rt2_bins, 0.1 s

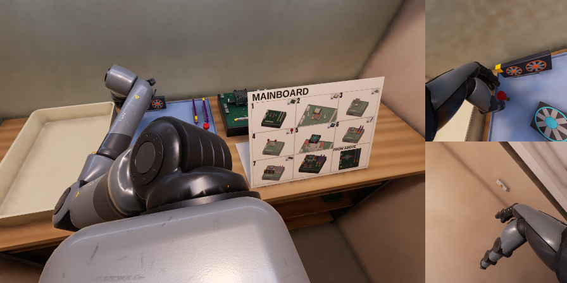R 513 -295 405, 79 61 -4, 61 -79 8, 96, tips 17 -13 122, 29 106 123, 6 107 125, -18 107 121. L -130 721 72, 0 0 -100, 47 -88 0, 36, tips 17 -20 124, 26 -73 124, 6 -73 125, -13 -40 67. Head 79 49. Camera 65 76 578, 13 64 -75, 98 -19 0

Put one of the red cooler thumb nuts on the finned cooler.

0 128 128 128 128 128 128 0 128 128 128 128 128 128 128 128 128 128 128 128 128 129 124 128 128 128 168 128 128 128 128 128 128 128 128 128 128 128 128 128 128
